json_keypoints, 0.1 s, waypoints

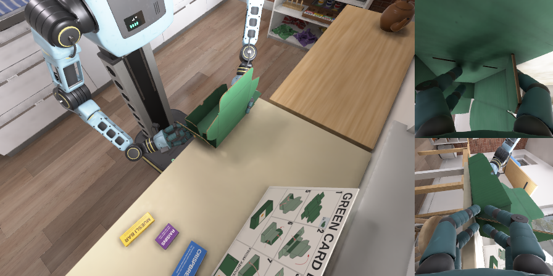R 341 -111 763, 51 85 12, 3 -15 99, 6, tips 19 -14 131, 19 9 129, -19 5 127, -19 -17 131. L 438 100 769, 29 -70 -65, 92 39 -1, 75, tips 19 47 131, 19 -44 130, -19 -42 131, -19 46 131. Base. Camera 718 -396 1443, -36 39 -85, 78 62 -5
{"right": {"points": [279.9, -213.2, 748.5, 340.4, -108.8, 749.9, 341.0, -112.7, 775.4], "thumb": [18.7, -13.5, 130.9], "index": [18.6, 8.6, 129.3], "middle": [-18.6, 4.9, 126.7], "ring": [-18.6, -16.6, 131.4]}, "left": {"points": [403.4, 184.4, 847.2, 481.7, 119.0, 768.2, 394.4, 81.7, 769.5], "thumb": [18.8, 47.4, 130.9], "index": [18.6, -43.6, 129.7], "middle": [-18.6, -41.6, 131.5], "ring": [-18.6, 46.4, 130.8]}, "base": [0.0, 0.0, 0.000]}

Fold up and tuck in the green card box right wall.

{"right": {"points": [280.8, -208.4, 762.9, 348.2, -105.7, 769.8, 352.5, -125.9, 819.3], "thumb": [18.7, -24.0, 131.2], "index": [18.6, 31.6, 130.9], "middle": [-18.6, 36.6, 131.0], "ring": [-18.6, -27.1, 131.1]}, "left": {"points": [399.2, 182.2, 836.1, 478.6, 117.1, 758.6, 393.0, 81.3, 756.6], "thumb": [18.8, 45.6, 131.0], "index": [18.6, -43.2, 131.5], "middle": [-18.6, -41.4, 131.5], "ring": [-18.6, 42.9, 131.0]}, "base": [0.0, -0.1, 0.000]}
